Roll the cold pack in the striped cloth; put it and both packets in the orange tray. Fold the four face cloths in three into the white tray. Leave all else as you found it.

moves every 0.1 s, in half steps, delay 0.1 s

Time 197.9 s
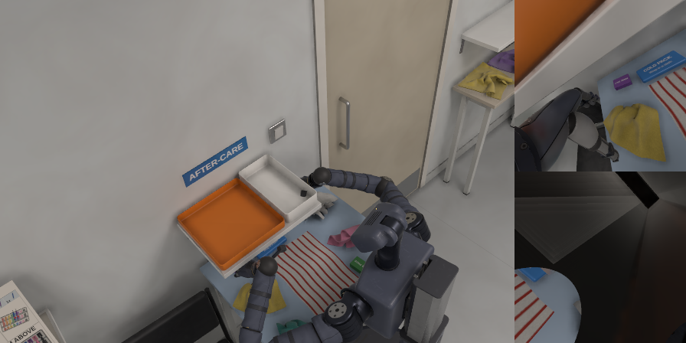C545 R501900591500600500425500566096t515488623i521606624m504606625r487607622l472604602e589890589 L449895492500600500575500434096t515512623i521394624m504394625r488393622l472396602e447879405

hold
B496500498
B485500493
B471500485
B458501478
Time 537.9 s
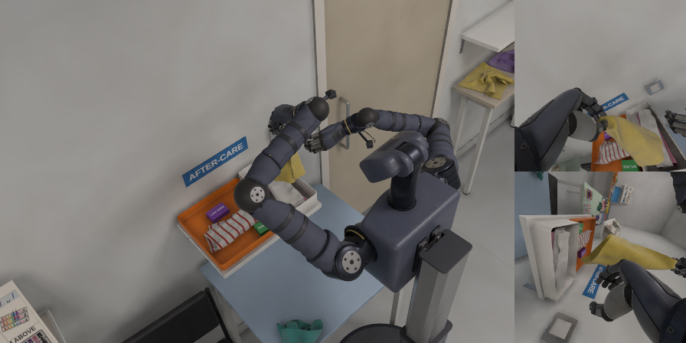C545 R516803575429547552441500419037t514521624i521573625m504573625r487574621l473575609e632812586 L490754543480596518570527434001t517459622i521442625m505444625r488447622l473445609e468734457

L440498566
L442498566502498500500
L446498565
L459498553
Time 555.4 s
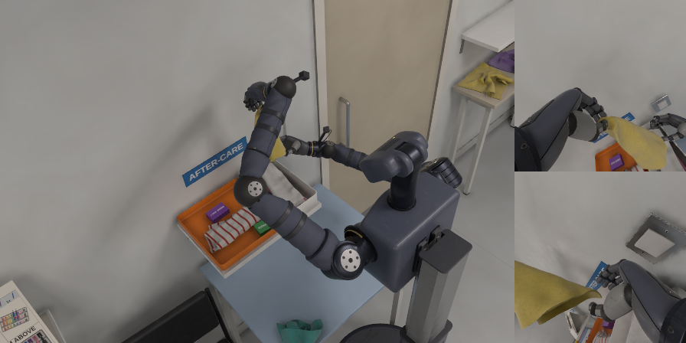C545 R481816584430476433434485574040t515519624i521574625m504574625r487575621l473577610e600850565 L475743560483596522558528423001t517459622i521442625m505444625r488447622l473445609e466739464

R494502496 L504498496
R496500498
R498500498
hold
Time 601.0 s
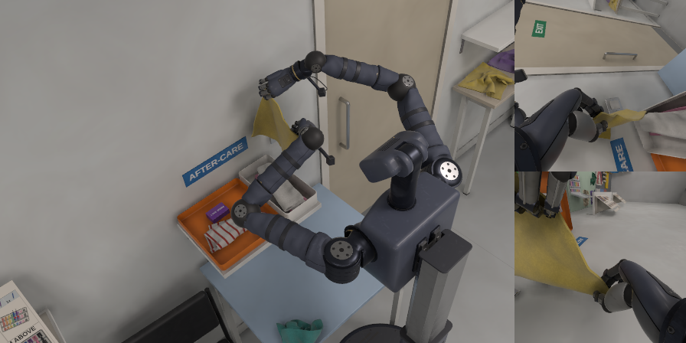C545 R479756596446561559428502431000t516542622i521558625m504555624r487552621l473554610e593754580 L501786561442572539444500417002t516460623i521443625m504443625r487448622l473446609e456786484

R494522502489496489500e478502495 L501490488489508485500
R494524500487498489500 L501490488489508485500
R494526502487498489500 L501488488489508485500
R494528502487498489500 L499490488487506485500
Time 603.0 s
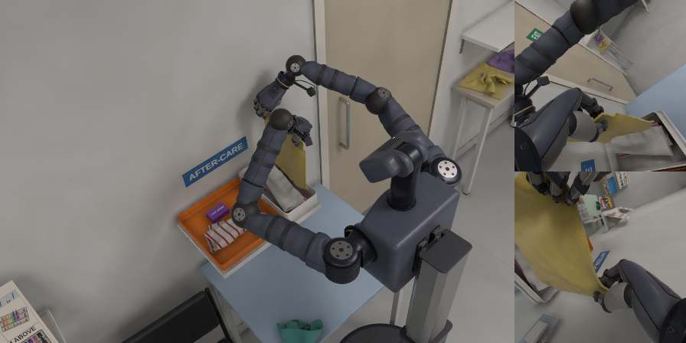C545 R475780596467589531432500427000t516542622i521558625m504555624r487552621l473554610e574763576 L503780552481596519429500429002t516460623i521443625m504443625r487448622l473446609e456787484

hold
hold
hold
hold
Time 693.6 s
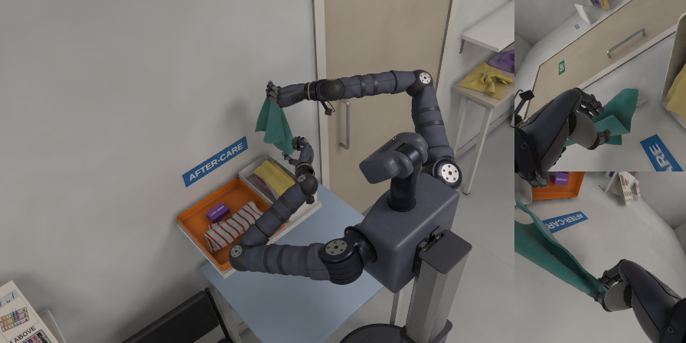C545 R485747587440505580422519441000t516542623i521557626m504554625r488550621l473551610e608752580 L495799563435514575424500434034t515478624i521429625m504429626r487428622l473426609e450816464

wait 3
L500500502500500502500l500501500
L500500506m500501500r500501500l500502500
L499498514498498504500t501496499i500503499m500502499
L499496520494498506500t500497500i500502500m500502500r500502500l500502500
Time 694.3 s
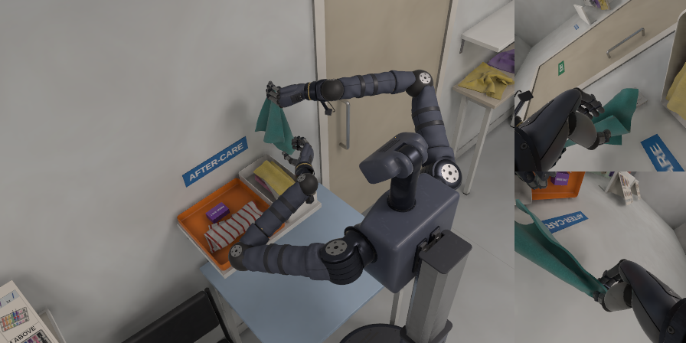C545 R485747587440505580422519441000t516542623i521557626m504554625r488550621l473551610e608752580 L494799564435514575425499434034t515478624i521429625m504429626r487429622l473427609e450816464

L496496526494500508500m500501500
L494496528494500508500i500501500m500501500r500502500
L492496526494498506500t500498500i500502500m500501500l500501500
L490496523494498506500t500501500i501500500
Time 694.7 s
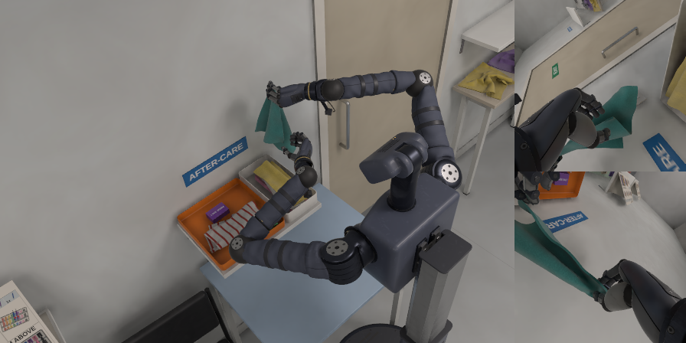C545 R485747587441505580422519441000t516542623i521557626m504554625r488550621l473551610e608752580 L493798569433514573425492434029t515475624i521431625m504431625r487431622l473428609e451812469

L487498521496500506500t500496500i500502500m500501500
L485498521498500504500t500501500i500499500
L483498521498500502500t500501500i500499500
L485498521498500502500i500499500
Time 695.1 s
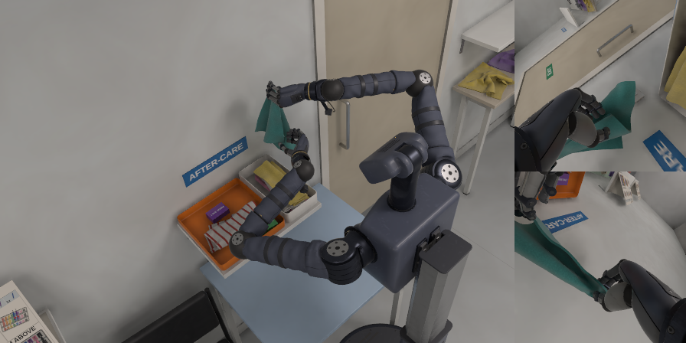C545 R485747587440505580422519441000t516542623i521557626m504554625r488550621l473551610e608752580 L490797574432514572426487434027t515474624i521432625m504432625r487431622l473429609e451810471

L483500519m500499500
L485500519
L485498517
L487498513
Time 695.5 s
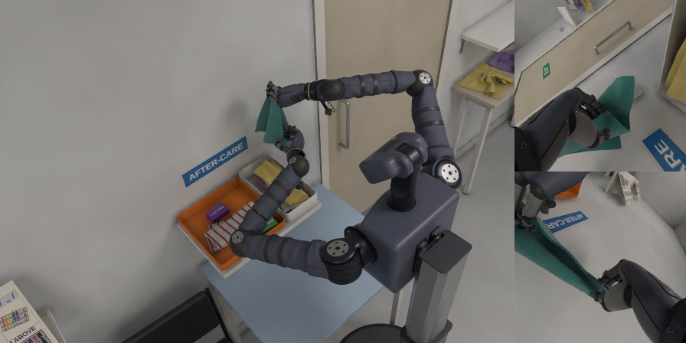C545 R485747587440505580422519441000t516542623i521557626m504554625r488550621l473551610e608752580 L487797579432514572427486434029t515475624i521431625m504431625r487431622l473429609e451809472

L492500507
L496500504
L498500502
hold
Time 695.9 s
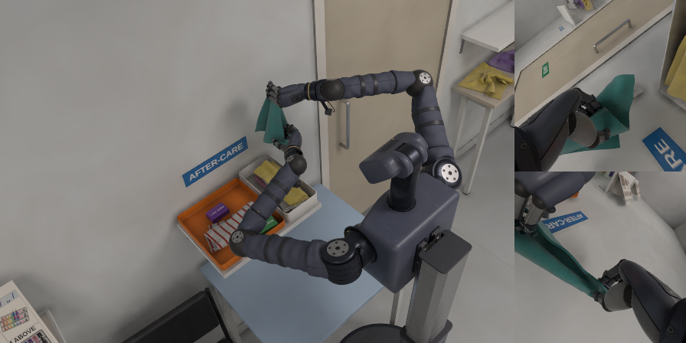C545 R485747587440505580422519441000t516542623i521557626m504554625r488550621l473551610e608752580 L485797580432514572427486434029t515475624i521431625m504431625r487431622l473429609e451808472

hold
Lt500497500i500503500m500503500r500502500l500503500
Lt501496500i500502500m500501500r500505500l500506500
Lt500498500i500502500m500502500r500502500l500502500
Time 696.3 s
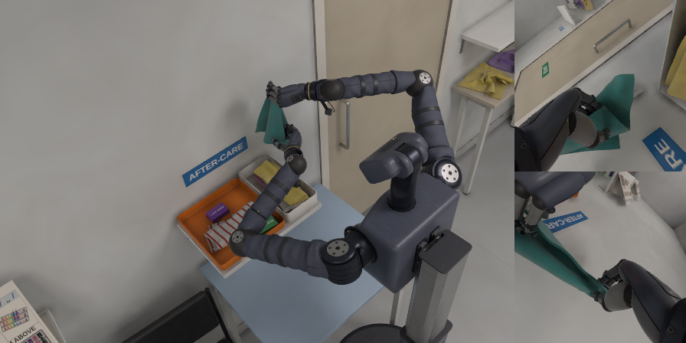C545 R485747587440505580422519441000t516542623i521557626m504554625r488550621l473551610e608752580 L485797580432514572426486434026t515474624i521433625m504433625r487433622l473431609e451808472

Lt500497500i500502500r500505500l500504500
Li500503500m500503500r500501500l500501500
L502500500t500497500i500502500m500501500r500504500l500504500
Lt500499500m500502500r500499500l500499500
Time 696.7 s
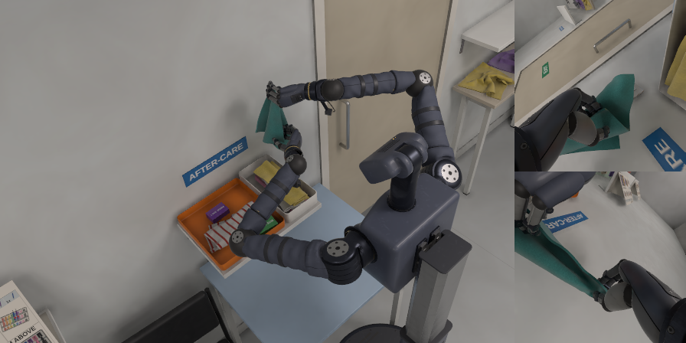C545 R485747587440505580422519441000t516542623i521557626m504554625r488550621l473551610e608752580 L485797580432514572426486434020t515470624i521436625m504435625r487437622l473435609e451808472

Lt500497500i500502500r500504500l500504500
Lt500493498i500504499m500502499
Lt501490497i500506498m500503499r500504500
Lt501491497m500503499l500502500
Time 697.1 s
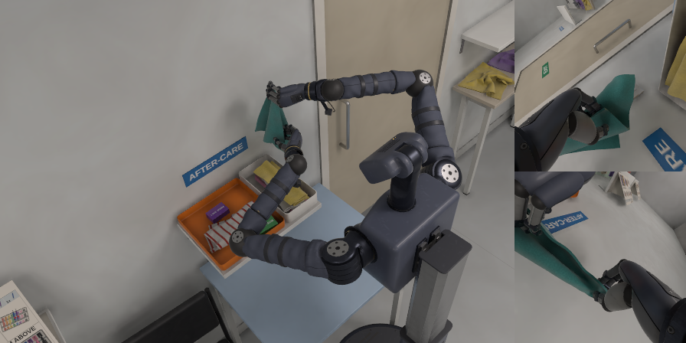C545 R485747587440505580422519441000t516542623i521557626m504554625r488550621l473551610e608752580 L485797580432514572426486434012t515465623i521439625m504437625r487440622l473438609e452808473

hold
L502500502t500498500i500501500
Lm500501500r500501500
Li500502500l500501500
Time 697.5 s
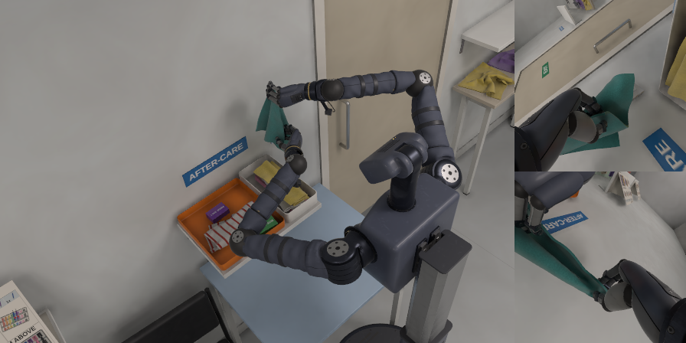C545 R485747587440505580422519441000t516542623i521557626m504554625r488550621l473551610e608752580 L485797581432514572426486434004t516459622i521442624m504439624r487442622l473440609e452809473

Lt500498499m500502500r500502500
Lt500497499i500503500l500502500
L502498500
Lm500501500
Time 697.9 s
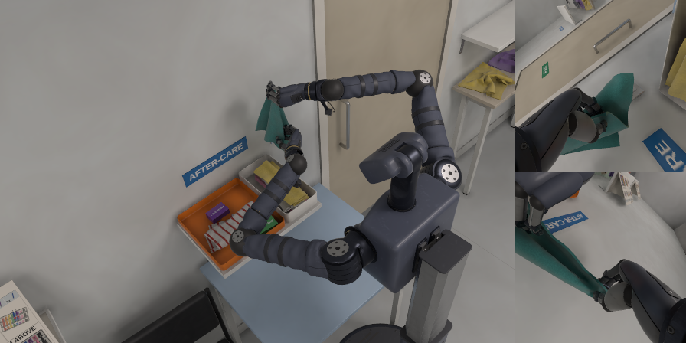C545 R485747587440505580422519441000t516542623i521557626m504554625r488550621l473551610e608752580 L485797581432514572426486434002t516459622i521443624m504441624r487444622l473442609e452809473

Lt500496499i500503499r500501500l500501500
Lm500501500
hold
Lm500501500r500501500
Lt500496499i500504499l500501500
hold
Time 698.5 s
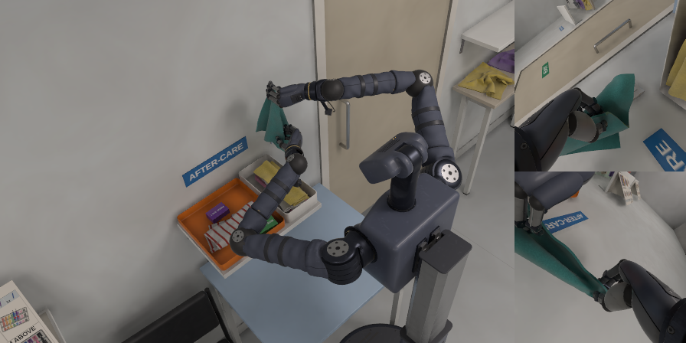C545 R485747587440505580422519441000t516542623i521557626m504554625r488550621l473551610e608752580 L485797581432514572426486434002t516459622i521443624m504441624r487445622l473443609e452808473

Lm500502500
Lt500495499r500501500
Li499505499l499501500
Lm500502499
Lt500494498i499506498r500501500l500502500
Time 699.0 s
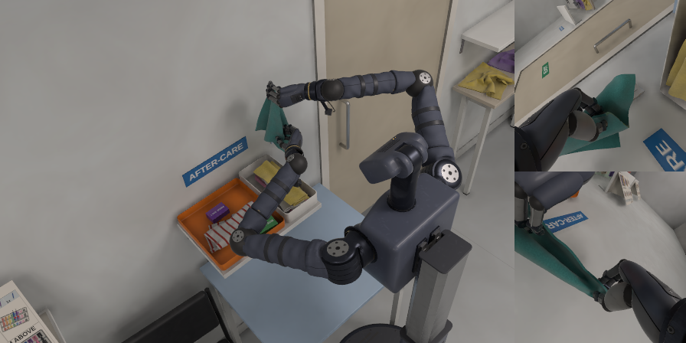C545 R485747587440505580422519441000t516542623i521557626m504554625r488550621l473551610e608752580 L485797581432514572426486434001t516459623i521443625m504442625r487446622l472444609e452808473

Lm500502499
Lr500501500
hold
hold
R500500500498500498500 L502498496
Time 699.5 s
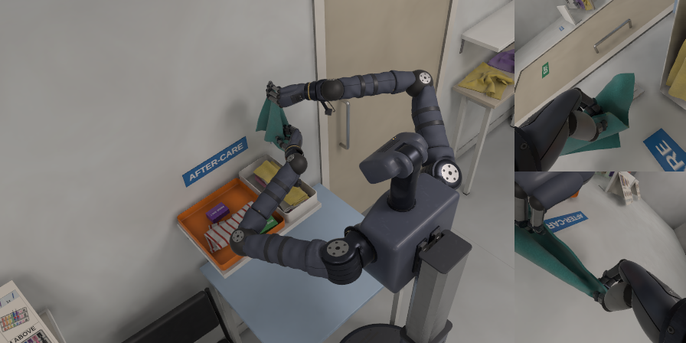C545 R485747587440505580422519441000t516542623i521557626m504554625r488550621l473551610e608752580 L485797581432514572426486434001t516459623i520443625m504443625r487447622l473446609e452808473

R498500504496500498500 L504496492496500498500e496488498
R494498508494500498500 L507490488495498492500e496478502
R491498509490500495500 L509486483491496489500e498482504
R489498511486498495500 L513484479489496487500e500482506
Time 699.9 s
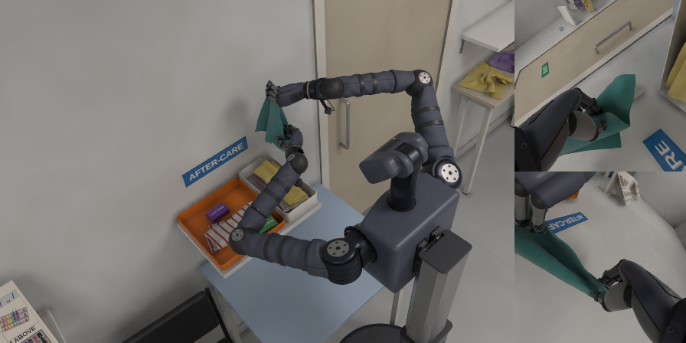C545 R484747588441508580422518440000t516542623i521557626m504554625r488550621l473551610e607752580 L486796579432518571426487434001t516459623i520443625m504443625r487447622l473446609e451806473

R487498513484498495500 L515480477487498485500
R487502515484498493500e484494493 L515482477487498485500
R489502513484498493500e484494493 L513482479487496485500
R489500511484500493500 L513482479487496483500
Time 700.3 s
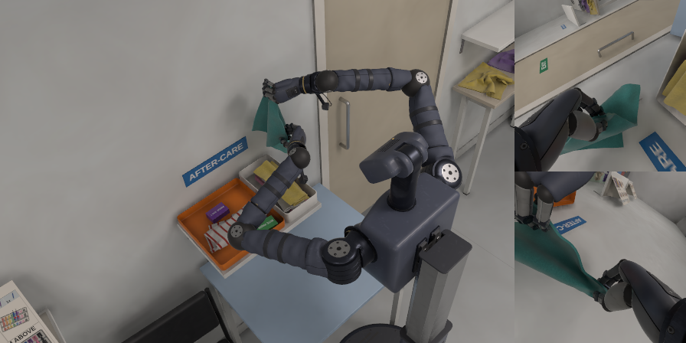C545 R481748591440520578424515437000t516542623i521557626m504554625r488550621l473551610e604750579 L489793574433531568427488433001t516459623i520443625m504443625r487447622l473446609e451802474

R489502511484500493500 L513480479487496483500
R489504511484498493500 L513484481487498485500
R489504509484498493500 L511484481487498485500
R492504507485500491500 L511484483487498485500
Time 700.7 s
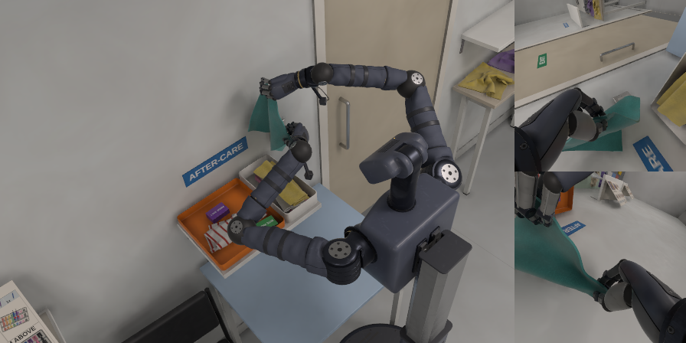C545 R479749593441532574425512435000t516542623i521557626m504554625r488550621l473551610e600751579 L492790570436545563427491432001t516459623i520443625m504443625r487447622l473446609e452797476

R492504505485500491500 L511484483487498483500
R494506504485500491500 L511486485487498483500
R494506504485500491500 L509486485487498485500
R494508504485500491500 L509486487487498485500
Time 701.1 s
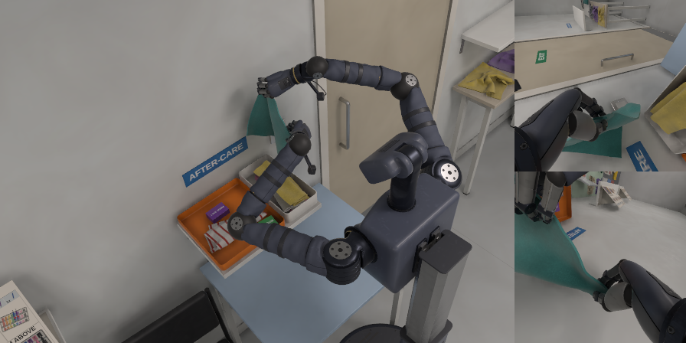C545 R477750595443545569426509434000t516542623i521557626m504554625r488550621l473551610e595752578 L495787566442558557427493432001t516459623i520443625m504443625r487447622l473446609e453793478

R494512502485500491500e480500495 L509484487487498485500
R494514502485500491500e480500495 L509486487485498485500
R494516502485500491500e478504497 L509486487485500485500
R494520502485498491500e478506497 L507488486487500485500
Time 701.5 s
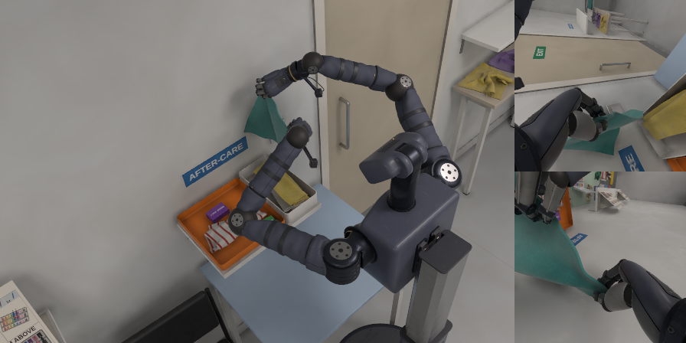C545 R476753595447556563426507433000t516542623i521557626m504554625r488550621l473551610e590752577 L497785563448570549427495432001t516459623i520443625m504443625r487447622l473446609e454790480

R494524502485498489500 L507488488487498485500
R494526504485500489500 L507488488487498485500
R494526502485500489500 L507488488487500483500
R494530502485500489500 L507488488487500485500
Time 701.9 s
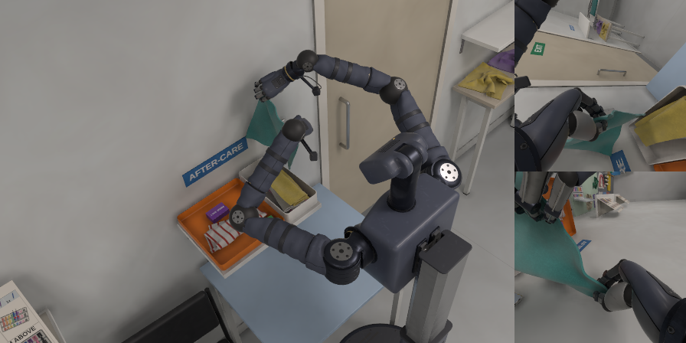C545 R475759595451567556427504431000t516542623i521557626m504554625r488550621l473551610e586754576 L499782560457580542427496432001t516459623i520443625m504443625r487447622l473446609e455788481

R494530502485500489500 L505488490487498485500
R494532500485500489500 L504490492487498485500
R494534500485500489500 L506490492487500485500
R494534500485500489500 L504490492487500485500
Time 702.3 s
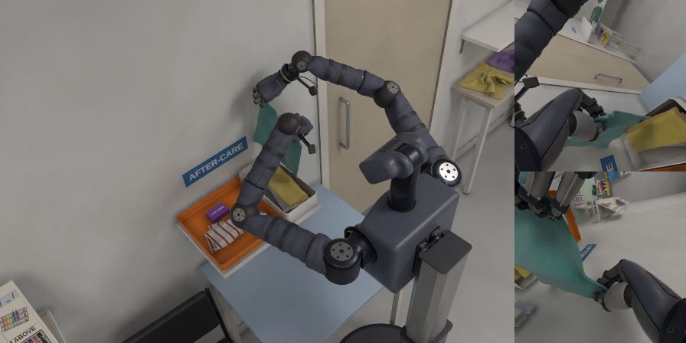C545 R474766595458577547428503431000t516542623i521557626m504554624r488550621l473551610e580757576 L501780557467588533427498432001t516459623i520443625m504443625r487447622l473446609e456786483

R496534500487500489500 L504492492487500487500
R496530500489500491500 L504494494489500489500
R496524500490500493500 L502494496491500489500
R498520498490500493500 L502494496493500492500
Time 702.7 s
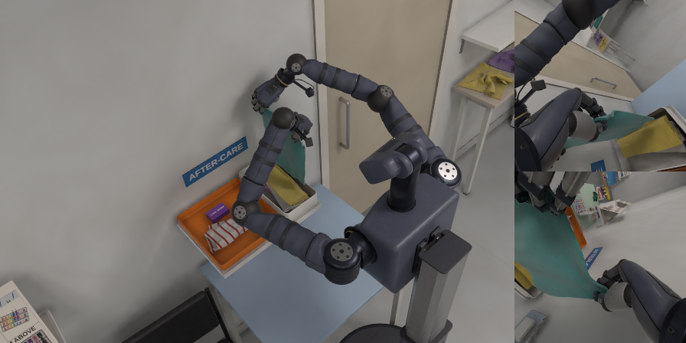C545 R473774595464585539428501430000t516542623i521557626m504554624r488550621l473551610e575760575 L502779555476594525427499432001t516459623i520443625m504443625r487447622l473446609e457785484

R498516498492500496500 L502496496494500494500
R498510500
R500506500498500498500 L502498498498500498500
hold
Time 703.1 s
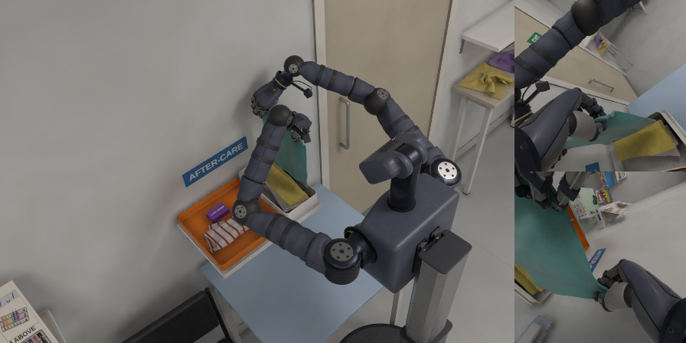C545 R472777594467588534428500430000t516542623i521557626m504554624r488550621l473551610e573762574 L502778555481596521427500432001t516459623i520443625m504443625r487447622l473446609e457785485

hold
R500500500 L500500500
hold
hold
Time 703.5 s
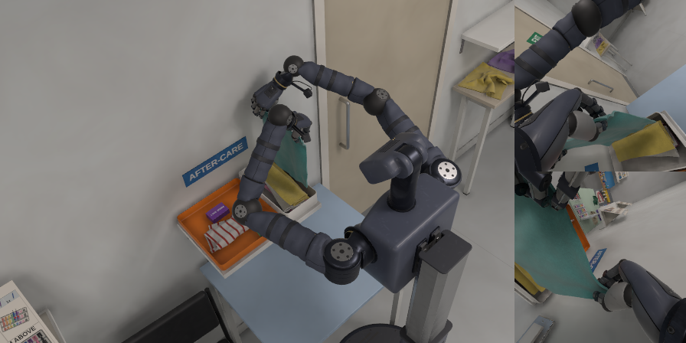C545 R472778594467588534428500430000t516542623i521557626m504554624r488550621l473551610e572762574 L503778555481596520427500432001t516459623i520443625m504443625r487447622l473446609e458785485

hold
hold
hold
hold
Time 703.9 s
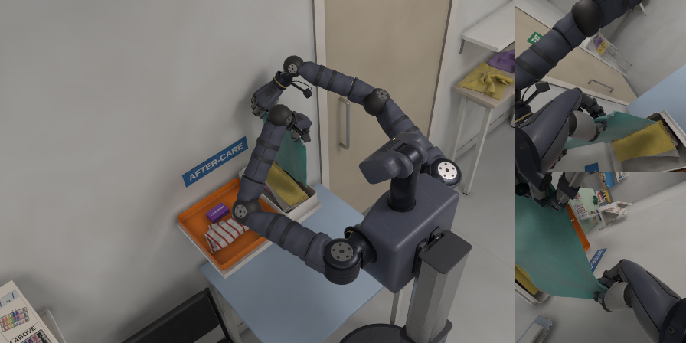C545 R472778595467588534428500430000t516542623i521557626m504554624r488550621l473551610e572762574 L502778555481596520427500432001t516459623i520443625m504443625r487447622l473446609e458785485

hold
hold
hold
hold
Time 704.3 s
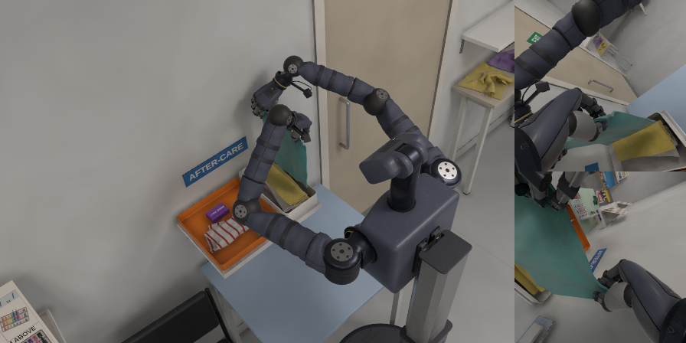C545 R472778594467588534428500430000t516542623i521557626m504554624r488550621l473551610e572762574 L503778555481596520427500432001t516459623i520443625m504443625r487447622l473446609e458785485

hold
hold
hold
hold
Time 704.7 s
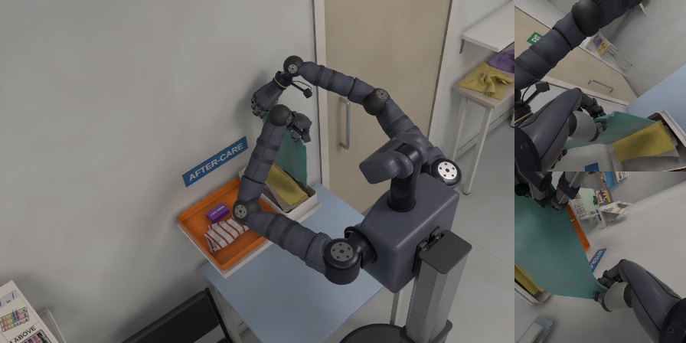C545 R472778594467588534428500430000t516542623i521557626m504554624r488550621l473551610e572762574 L503778555481596520427500432001t516459623i520443625m504443625r487447622l473446609e458785485

hold
R500502500 L500502500
R500506500 L500504500
R500510500 L500510500
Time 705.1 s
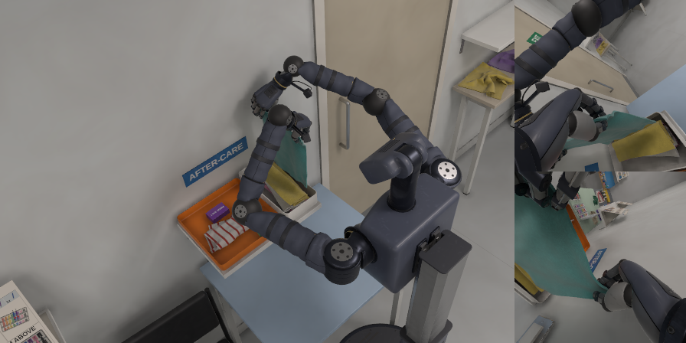C545 R472778595467588534428500430000t516542623i521557626m504554624r488550621l473551610e572762574 L503778555481596520427500432001t516459623i520443625m504443625r487447622l473446609e458785485

R498512500e506498502 L500514502
R498516502 L498516502
R498516500 L498518500
R498518500 L498518500
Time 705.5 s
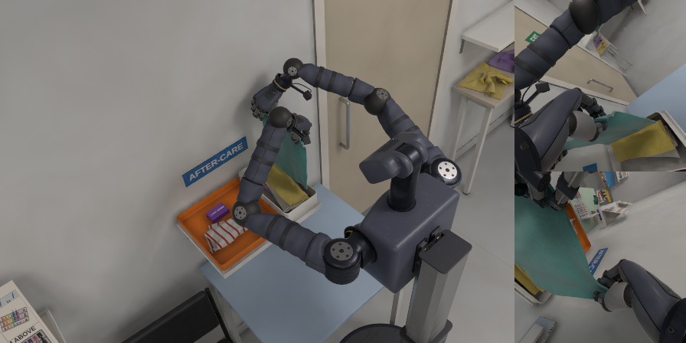C545 R472781595467588534428500430000t516542623i521557626m504554624r488550621l473551610e573762575 L502781555481596520427500432001t516459623i520443625m504443625r487447622l473446609e457787485

R498514500 L498516502
R498514500 L500516502
R498514498 L500514500
R496512496 L498510498
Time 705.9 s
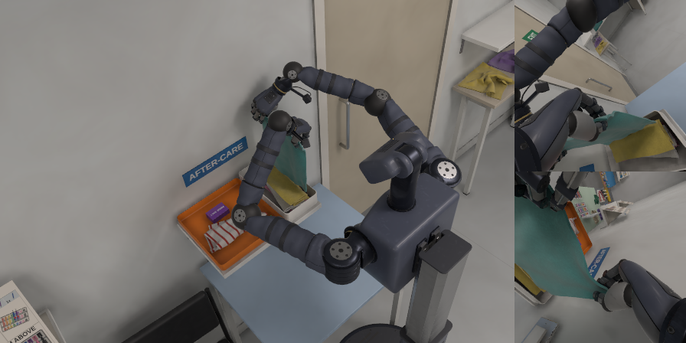C545 R471784595467588534428500430000t516542623i521557626m504554624r488550621l473551610e574764576 L502785555481596520427500432001t516459623i520443625m504443625r487447622l473446609e456789484

R494510494 L496508496
R491508491 L492508494
R489508491 L489508489
R487506489 L487508487
